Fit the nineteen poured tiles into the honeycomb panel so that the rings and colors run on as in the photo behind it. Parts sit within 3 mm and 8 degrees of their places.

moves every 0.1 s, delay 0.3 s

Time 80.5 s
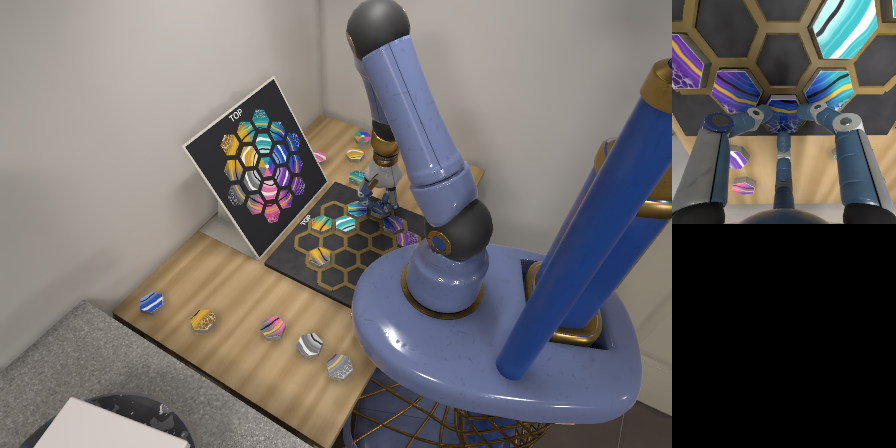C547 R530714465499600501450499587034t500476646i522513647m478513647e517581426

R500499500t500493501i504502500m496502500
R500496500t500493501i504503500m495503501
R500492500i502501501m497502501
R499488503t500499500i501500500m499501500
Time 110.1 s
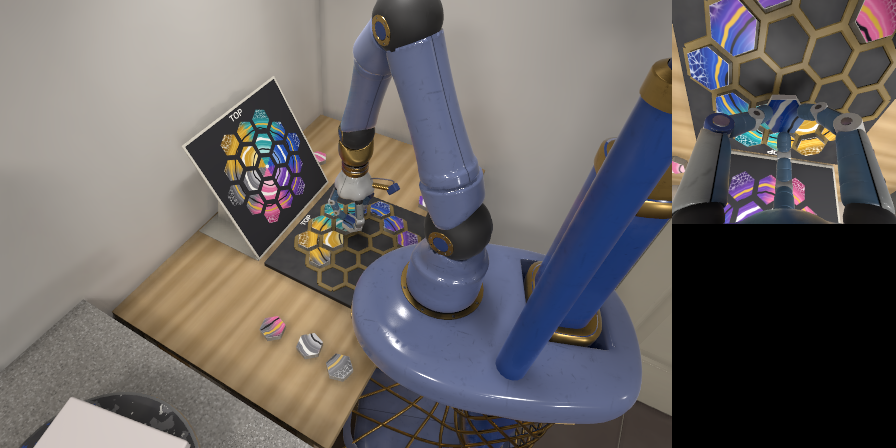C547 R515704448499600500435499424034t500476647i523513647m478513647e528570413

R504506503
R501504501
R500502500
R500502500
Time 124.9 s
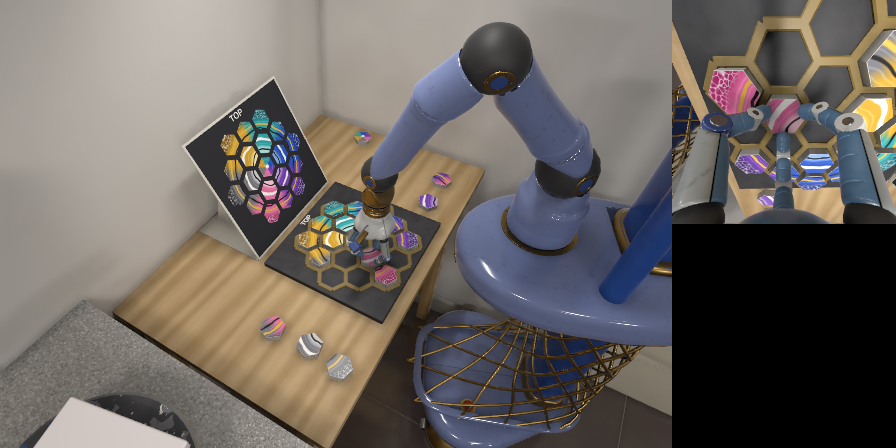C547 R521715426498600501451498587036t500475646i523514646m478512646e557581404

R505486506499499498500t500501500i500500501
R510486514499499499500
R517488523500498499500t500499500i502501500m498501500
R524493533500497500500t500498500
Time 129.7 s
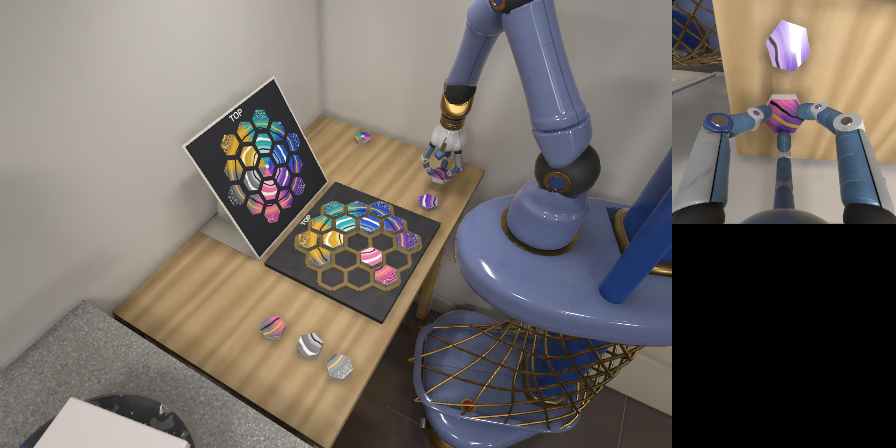C547 R571706488499600500449499586034t500476647i523513647m479513647e575573446

R468500439500530500500
R467500439499530500500
R467500439499530500500
R468499440499529500500
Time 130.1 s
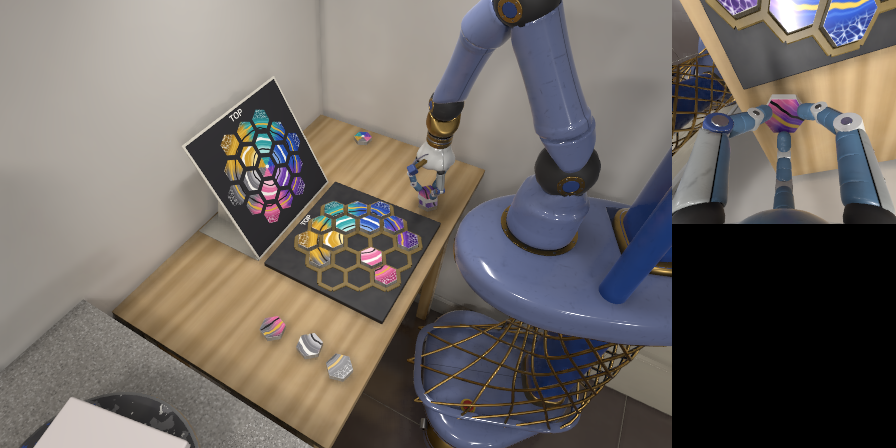C547 R555704461500600501493499600034t500476647i523513647m479513647e572570427

R471499443499527500500e498506454
R473500450499525500500
R478504460499520500500
R484507471499514500500
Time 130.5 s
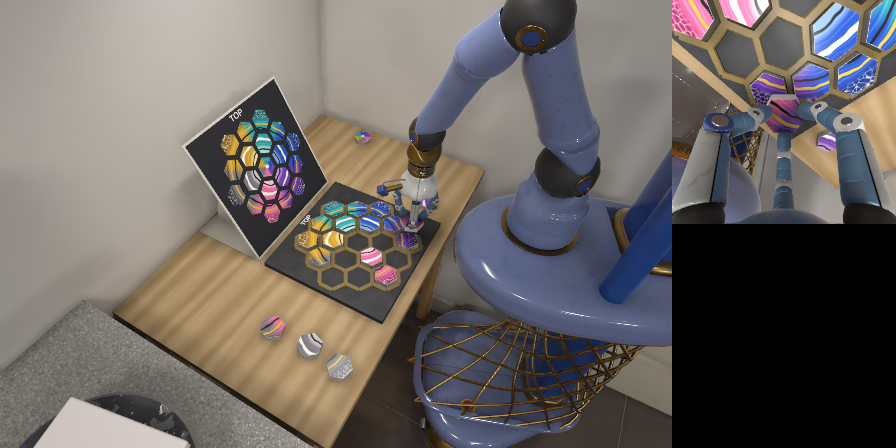C547 R544704440500600501529499596034t500476647i523513647m479513647e571571408

R490508483499508501500
R495508491499505501500
R497506497
R498504499
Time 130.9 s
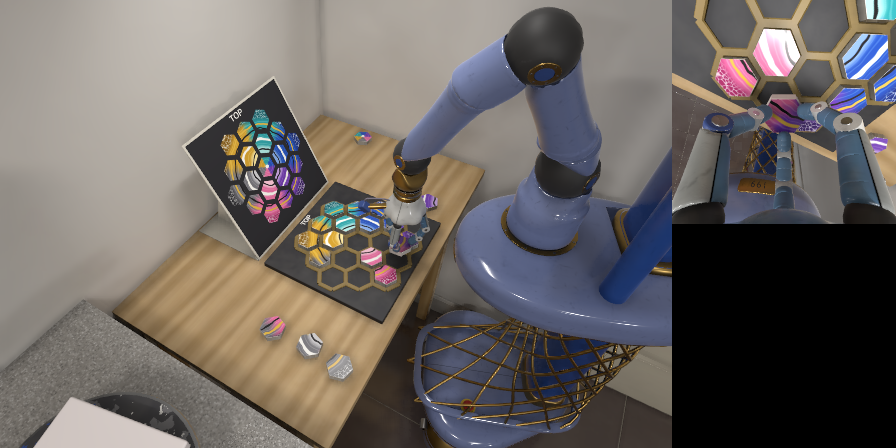C547 R537707426500600500549500587034t500476647i523513647m479513647e569575397

R499502499
hold
R501501500
hold
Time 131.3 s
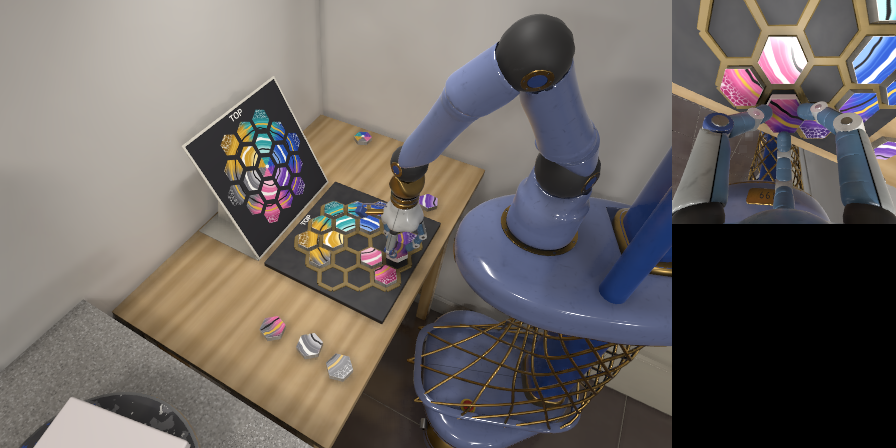C547 R536709425499600500551501586034t500476647i523513647m479513647e567576397

hold
hold
R500505500
R501510500501499500500
R501511500
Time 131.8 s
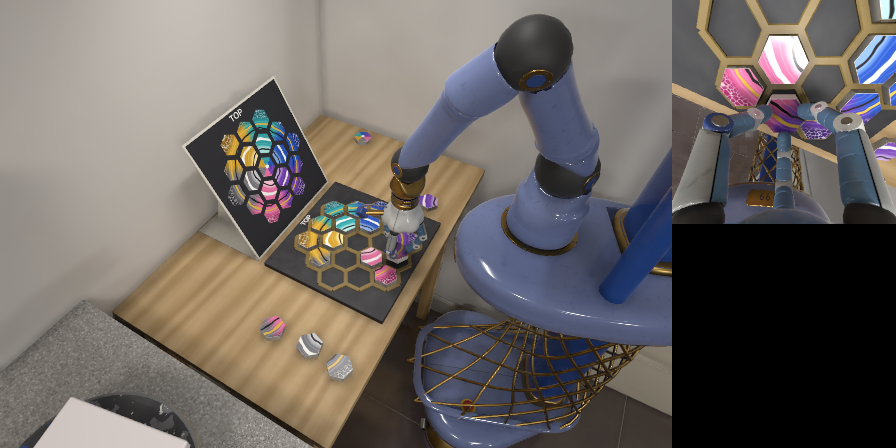C547 R536709425499600500551501586034t500476647i523513647m479513647e567576397

R502509500
R501507500
R500505500
R500504500t500507497i489494495m510494495
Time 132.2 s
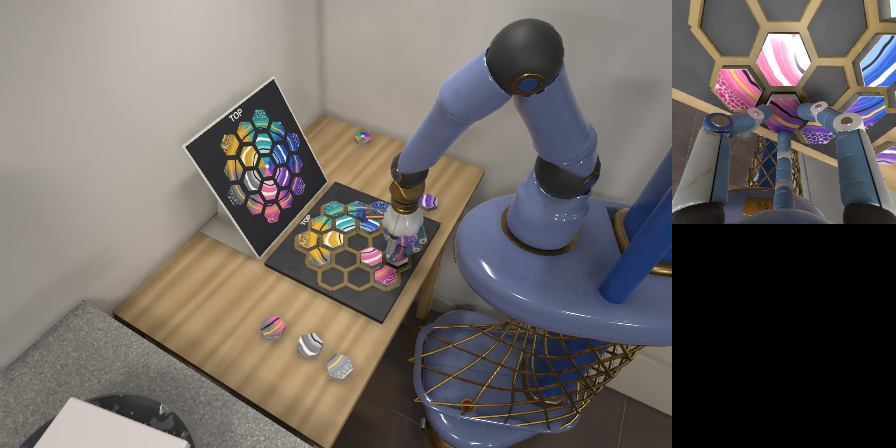C547 R536713425500600500550500586034t500476647i523513647m479513647e563578398

Rt500500499i497499498m502499498
R500501500t500495500i502502500m496502500
R500499500t500494500i503503500m495503500
R500495500t500493501
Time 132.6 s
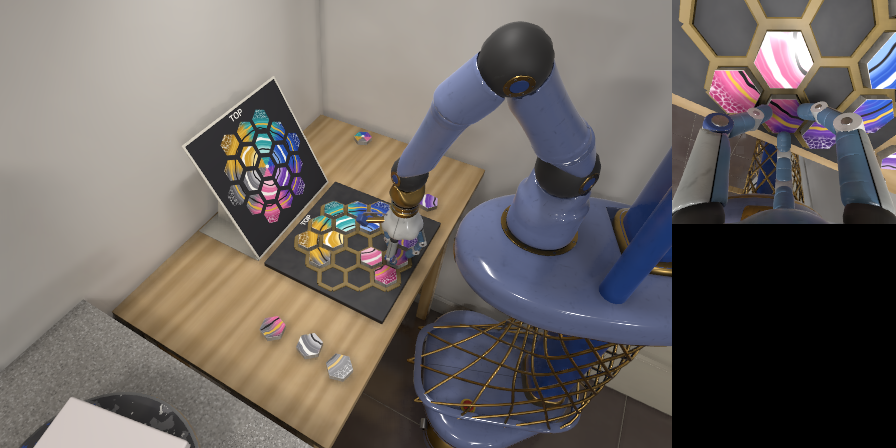C547 R536714425499600500550500586034t500476646i523513647m478512647e562579399

R500492501
R501488503t500499500i501500500m499501500
R503486506500501499500t500501500
R507486514500502499500
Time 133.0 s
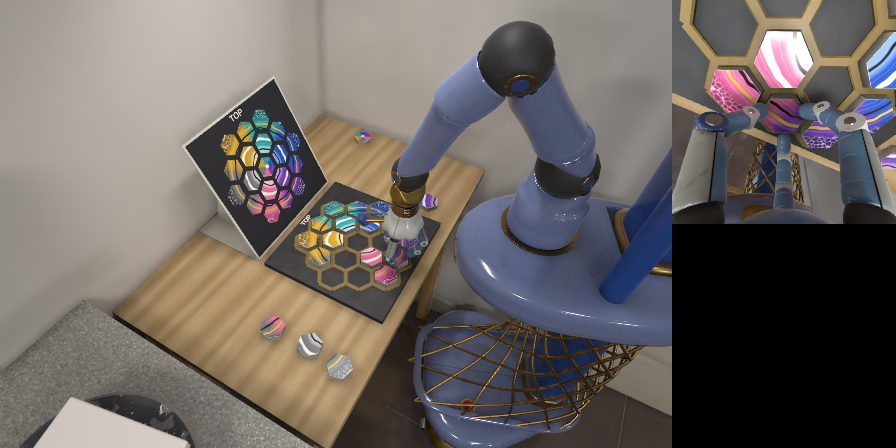C547 R536713426499600500550500586045t500469647i526515647m474515647e563578398

R512489522500502499500t500498500i502501500m498501500
R517494533500503500500t500498500
R520498541500504500500
R523499547500505500500
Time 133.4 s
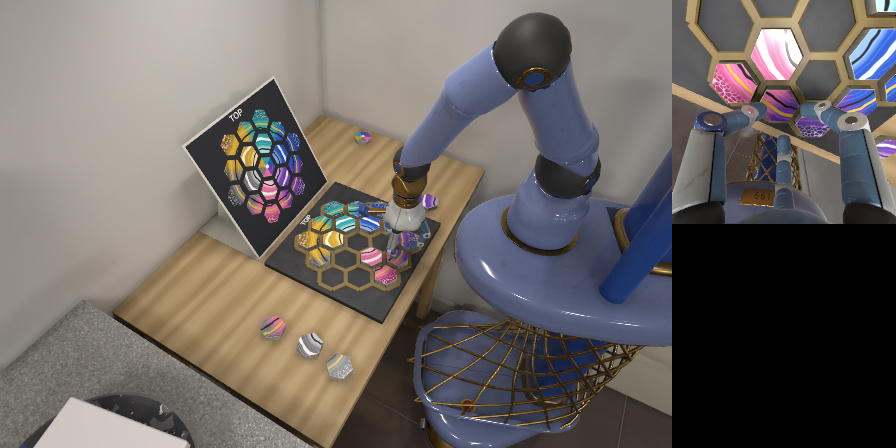C547 R538708429500600500552500586045t500470647i526515647m474515647e567574400

R525500550500505500500
R526500551501505500500
R526500550501504499500
R524500547501504499500
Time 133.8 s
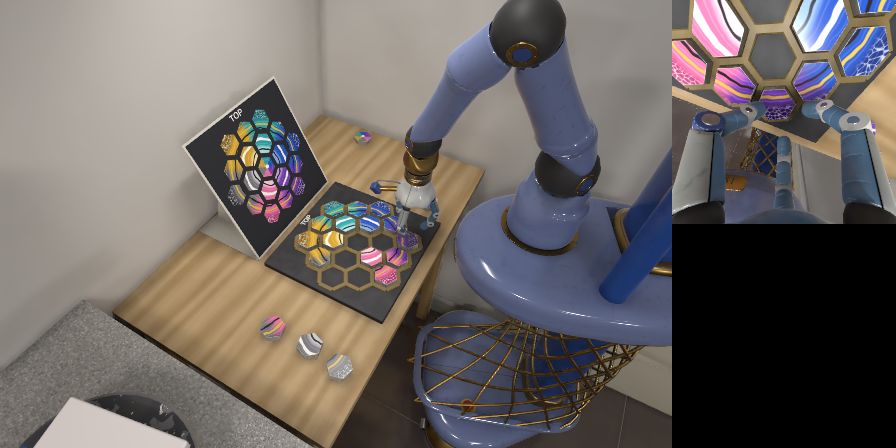C547 R547707447500600500557501582049t500468647i528516647m472516647e566573414

R521501542500504500500e493507527
R517508534501503500500e490510526
R512514524501502500500
R507514515
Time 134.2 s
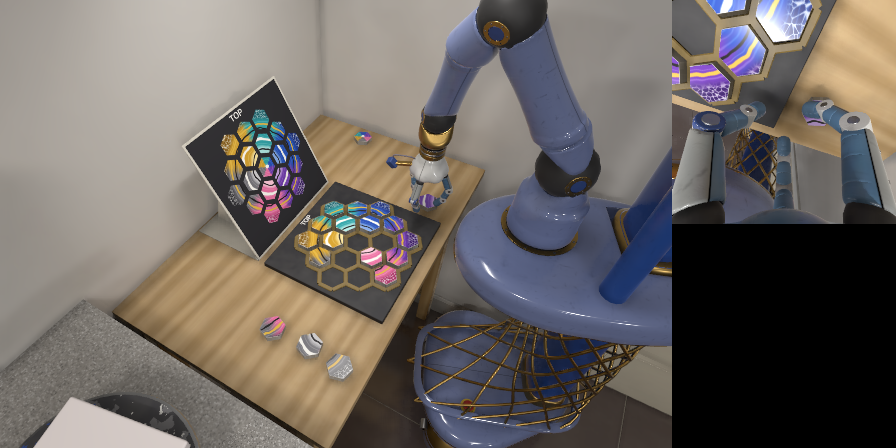C547 R558707467500600500562500579049t500468647i528516647m472516647e564574427

R504508508500501500500
R502503503
R500501501
hold
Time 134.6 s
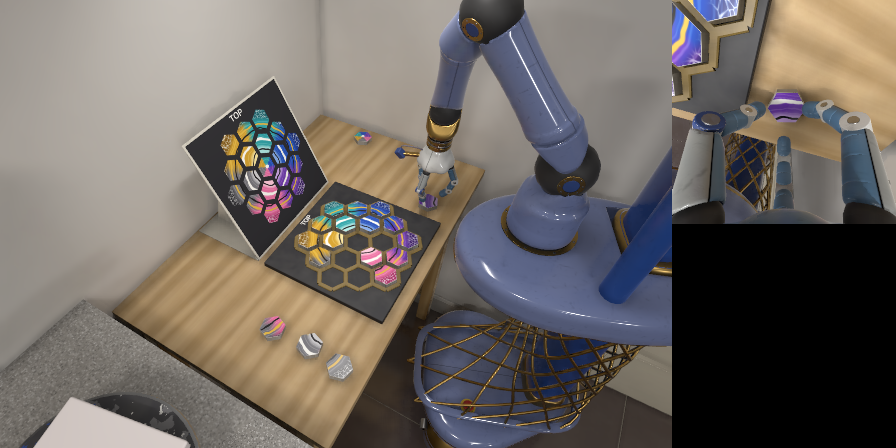C547 R563712476500600500564500577049t500468647i528516647m472516647e561578436

R500500500
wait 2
R500506500
R501512499
R501513500
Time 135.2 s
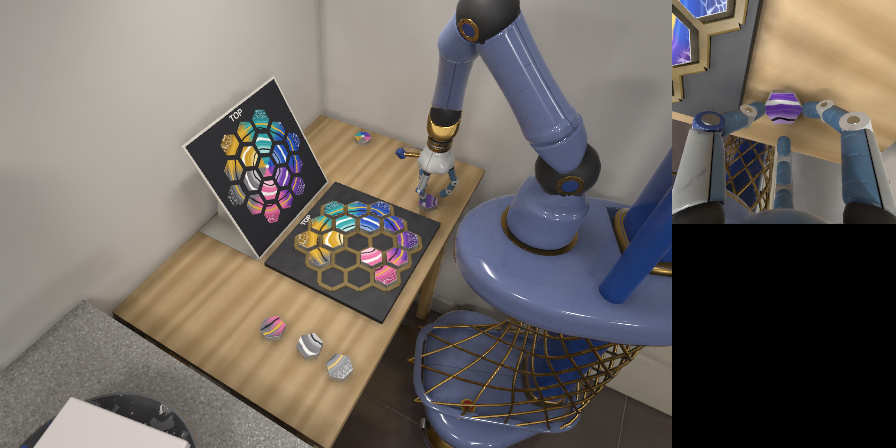C547 R563712476500600500564500577049t500468647i528516647m472516647e561578436

R501510500
R500507500
R499505500t500503500i497499500m503499500
Rt500508500i493496500m507496500
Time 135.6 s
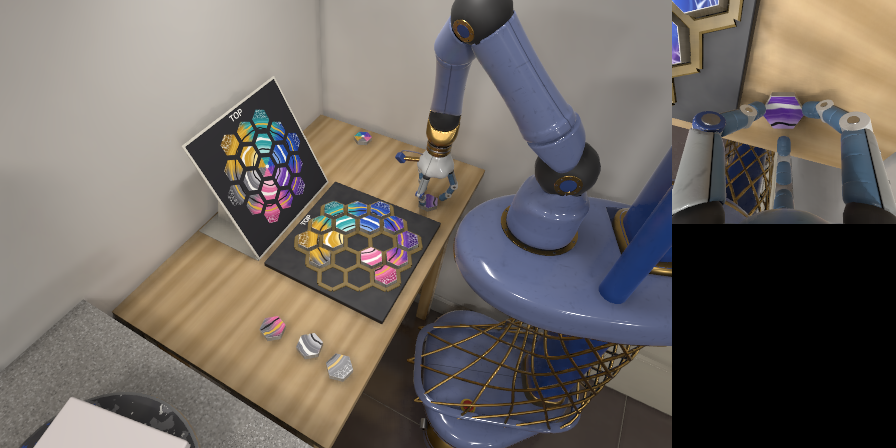C547 R564717476500600500564500577049t500468647i528516647m472516647e559581441

Rt500512500i490494500m511494500
R501500500t500501500m505497500
Rt500503498i496497497m505497497
Rt500507497i489494495m511494495
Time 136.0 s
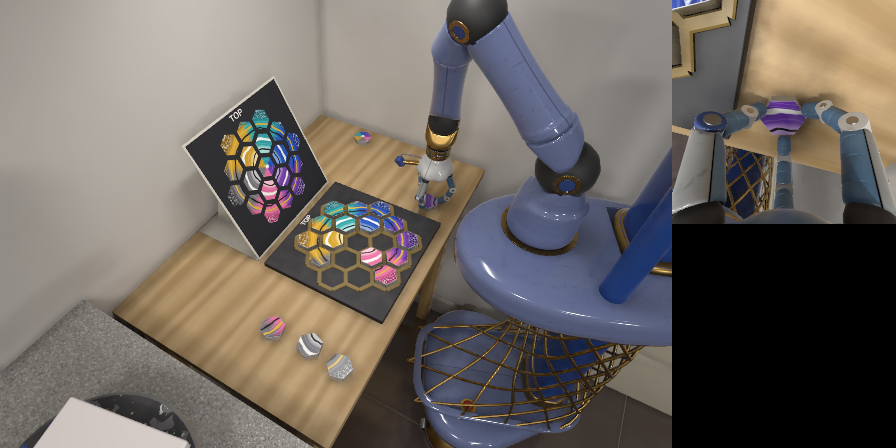C547 R563718476500600500564500577042t500471647i525515647m474515647e559582442

Rt500509497i488494495m512494495
R500500499t500510497i488494496m512493496
R500498499t500510497i487493495m513492495
R500494499t500511497i486492495m514492495
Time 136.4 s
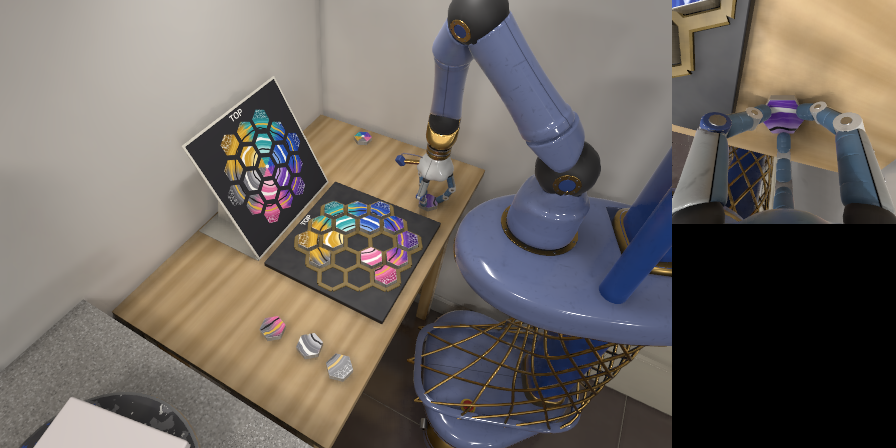C547 R564718476500600500564500577035t500475646i522512646m478513646e559582442

R500489500t500512496i485492494m515491494
R499484499500498500500i484491493m516491493
R498481498500494500500
R495479495500486500500
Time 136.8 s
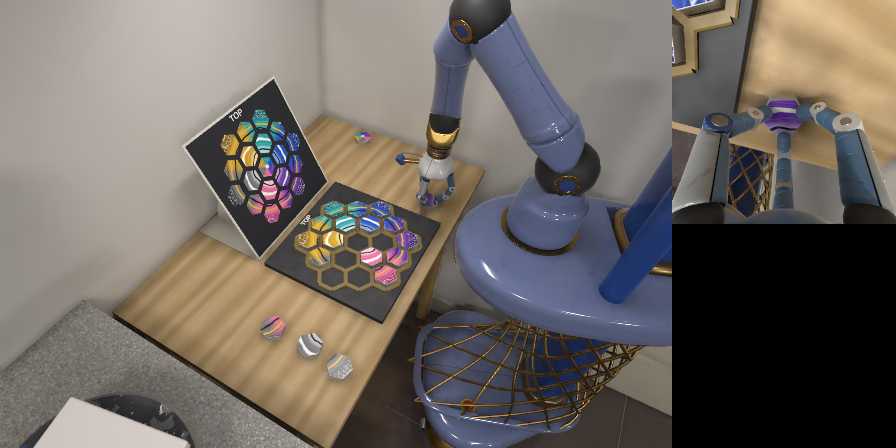C547 R564716476500600500564500577034t500476647i522512647m478513647e560580440

R492480491500477499500
R488484486500467499500
R485489483500459500500
R483494481500453500500
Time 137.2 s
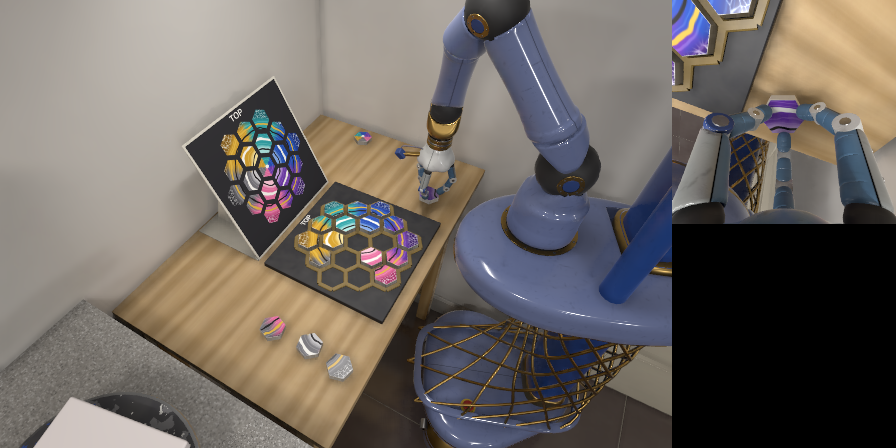C547 R562707474500600500548500588034t500476647i522512647m478513647e565575432

R482497481500450500500
R481499480499448500500
R482500480499448500500
R482500480499448500500
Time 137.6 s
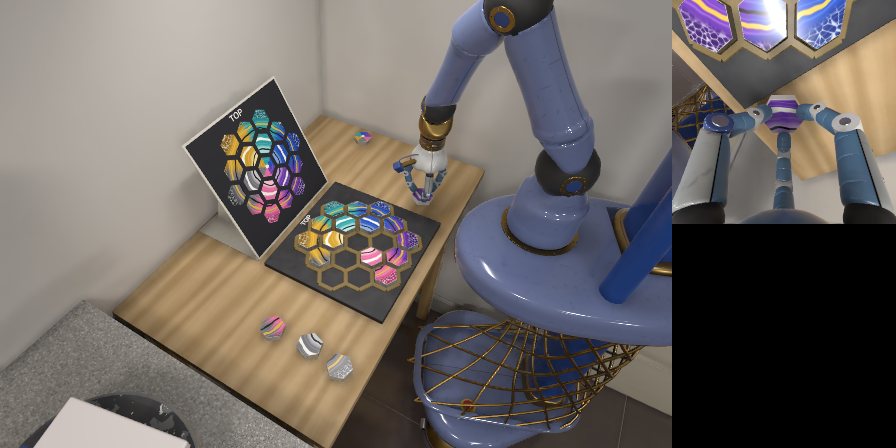C547 R554704467500600501485499599034t500476647i522512647m478513647e570571428

R481500479500449501500
R481500479499449501500
R482500480499449500500
R482499480499449500500
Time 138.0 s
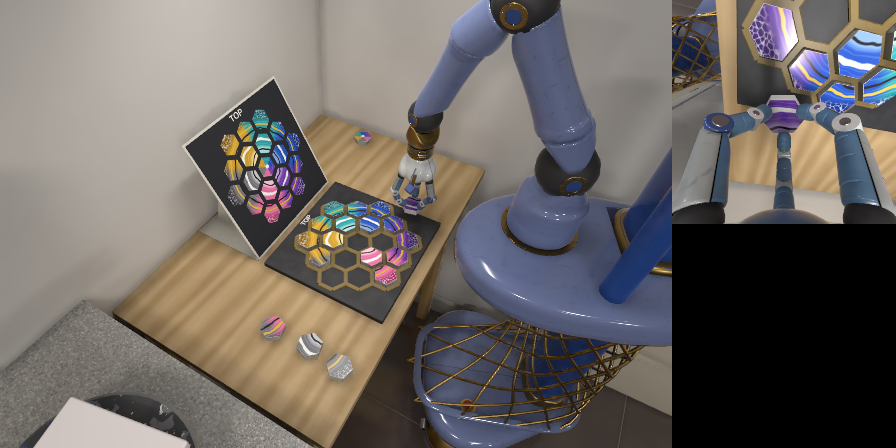C547 R546705458500600501421500562034t500476647i522512647m478513647e571570427

R481499480499449500500e498501497
R481500480499448501500
R482500480499449501500
R483500481500453501500
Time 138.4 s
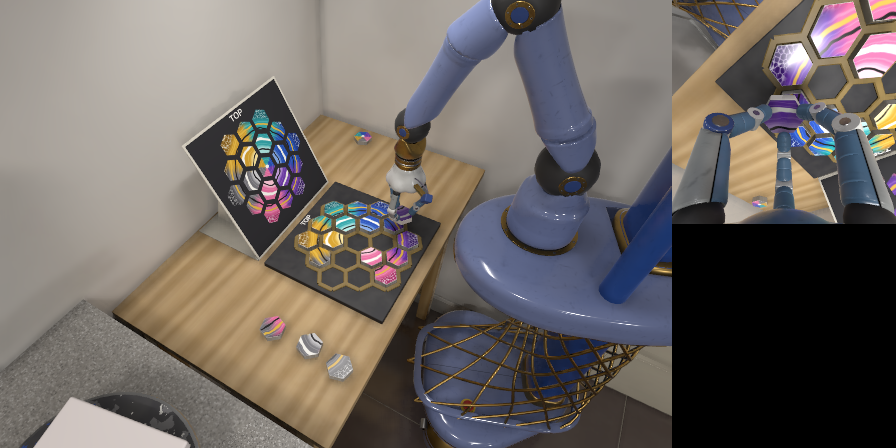C547 R539704450501600500400501492034t500476647i522512647m478513647e571570427

R485500483500458500500
R488503487500467500500
R492507491499476500500
R495509495499486501500
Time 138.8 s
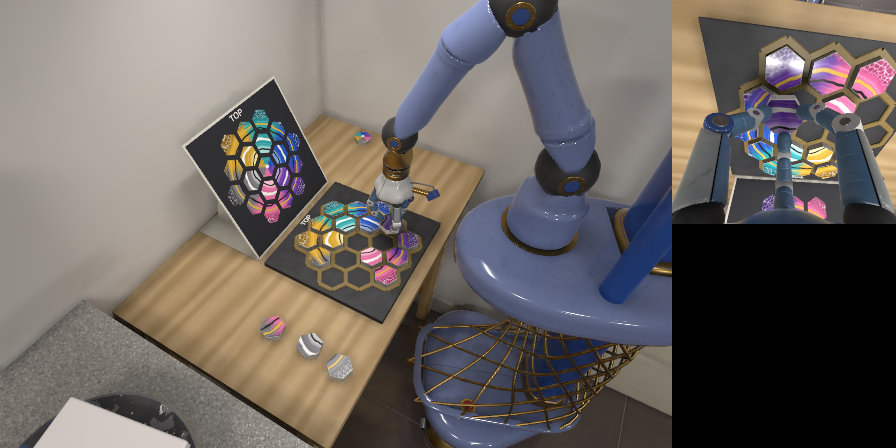C547 R531705442500600501428501430034t500476647i522512647m478513647e569571427

R497508497500492501500
R499506498
R500504499500499500500
R500503500
